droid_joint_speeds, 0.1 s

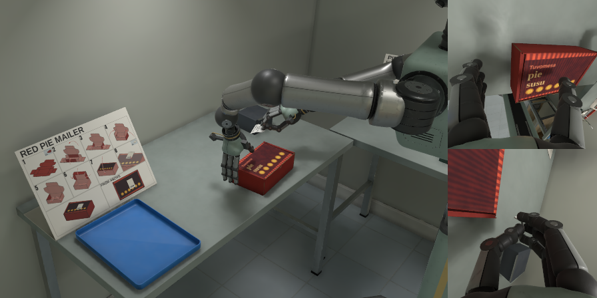R joints 47 47 -74 105 -13 -37 75, 652 -111 142, 74 34 -58, 53 24 82, 0, tips 0 -6 144, 23 1 144, 0 8 147, -23 0 144. L joints 94 24 -127 72 -42 29 -123, 614 126 101, -7 -34 -94, 2 -94 34, 126, tips 0 76 145, 23 -74 147, 0 -74 147, -23 -74 147. Torso joints 816. Base. Camera -133 1375 1051, 47 -71 -52, -83 -56 2

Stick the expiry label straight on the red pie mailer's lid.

[0.05, -0.34, -0.30, 0.16, 0.22, -0.36, -0.09, 1.00, 0.000, 0.000, 0.000, 0.000, 0.000, 0.000, 0.000, 0.000, 0.000, 0.000, 0.000, 0.000, 0.00, 0.00, 0.00, 0.00, 0.00, 0.00, 0.00, 0.00, 0.000, 0.000, 0.000, 0.000, 0.000, 0.000, 0.000, 0.000, 0.000, 0.000, 0.000, 0.000, -0.001, 0.000, 0.000, 0.00]
